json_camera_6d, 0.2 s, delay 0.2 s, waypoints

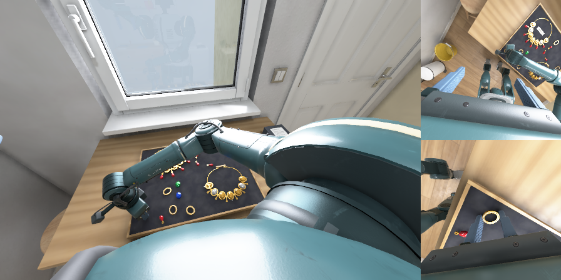R -262 278 535, -1 72 70, -83 -39 40, 36. L -344 22 160, 0 72 69, 77 -44 46, 110. Base. Head -39 44. Camera 1403, 0 -72 -69
{"right": {"position": [-0.262, 0.278, 0.535], "rotation": [-0.557, 0.576, -0.598, -0.831, -0.392, 0.396], "gripper": 0.036}, "left": {"position": [-0.344, 0.022, 0.160], "rotation": [-0.636, -0.537, 0.555, 0.772, -0.441, 0.457], "gripper": 0.110}, "base": [0.000, 0.000, 0.000], "head": [-0.687, 0.767]}

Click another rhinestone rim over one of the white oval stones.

{"right": {"position": [-0.261, 0.267, 0.525], "rotation": [-0.564, 0.573, -0.595, -0.826, -0.397, 0.401], "gripper": 0.030}, "left": {"position": [-0.344, 0.022, 0.160], "rotation": [-0.636, -0.537, 0.555, 0.772, -0.441, 0.458], "gripper": 0.110}, "base": [0.000, 0.000, 0.001], "head": [-0.685, 0.766]}
